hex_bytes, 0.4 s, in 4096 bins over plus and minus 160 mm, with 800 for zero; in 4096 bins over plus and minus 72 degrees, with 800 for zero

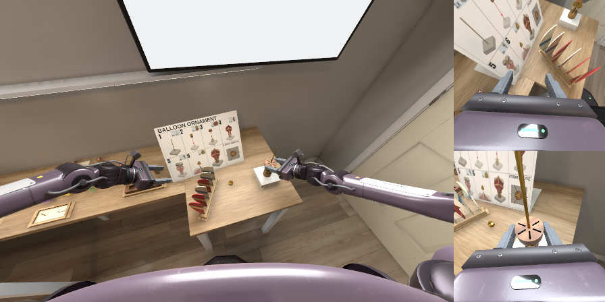R 218 609 433, -61 50 61, 71 0 71, 57. L -269 561 344, 57 69 44, 61 0 -79, 68. Base. Camera 738, 0 76 65, 100 0 0

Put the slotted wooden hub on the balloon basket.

72E800879805801801469800800800800800800614800800800
